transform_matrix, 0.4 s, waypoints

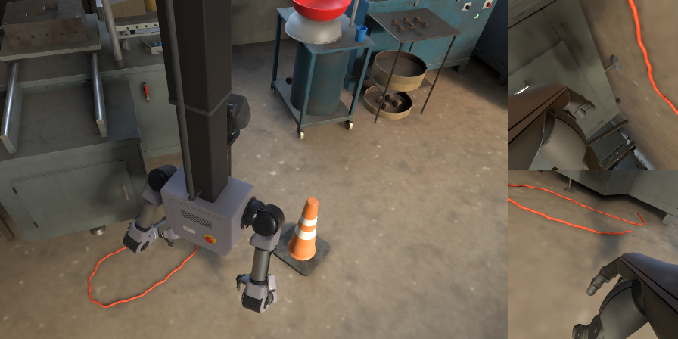R 81 -120 111, -27 9 -96, 50 86 -5, 62, tips 19 18 125, 23 75 125, 5 113 117, -16 104 113, -40 104 98. L 33 486 256, -82 56 -15, -57 -80 19, 96, tips 15 12 123, 26 -105 124, 5 -106 125, -16 -106 122, -40 -102 103. Base. Camera -767 -494 2003, 64 27 -72, 42 -90 4
right matrix: -0.824 0.499 -0.266 0.081 0.493 0.865 0.095 -0.120 0.277 -0.053 -0.959 0.111; gripper: 0.062; thumb: 0.019 0.018 0.125; index: 0.023 0.075 0.125; middle: 0.005 0.113 0.117; ring: -0.016 0.104 0.113; little: -0.040 0.104 0.098
left matrix: 0.010 -0.574 -0.819 0.033 -0.240 -0.796 0.555 0.486 -0.971 0.191 -0.146 0.256; gripper: 0.096; thumb: 0.015 0.012 0.123; index: 0.026 -0.105 0.124; middle: 0.005 -0.106 0.125; ring: -0.016 -0.106 0.122; little: -0.040 -0.102 0.103
base: 0.000 0.000 0.000

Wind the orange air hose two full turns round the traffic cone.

right matrix: -0.824 0.500 -0.266 0.081 0.494 0.864 0.095 -0.120 0.278 -0.053 -0.959 0.111; gripper: 0.067; middle: 0.005 0.124 0.116; ring: -0.017 0.116 0.111; little: -0.042 0.112 0.093
left matrix: 0.010 -0.574 -0.819 0.032 -0.240 -0.796 0.555 0.486 -0.971 0.191 -0.146 0.256
base: 0.011 0.006 0.032
